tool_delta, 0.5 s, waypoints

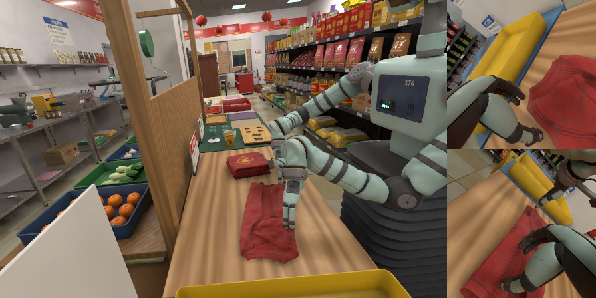R 187 440 726, 0 100 0, -24 0 -97, 53, tips 13 6 105, 18 72 106, 4 72 105. L 149 436 496, 0 100 0, 34 0 94, 52, tips 13 -7 105, 18 -72 105, 3 -72 106. Base. Camera 1333, -4 37 93, 99 10 0

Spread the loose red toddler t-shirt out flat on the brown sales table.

R497498496500500500501t500500500i500500500m500500500 L501505495500500504499t500500500i500500500m500500500 B500500501
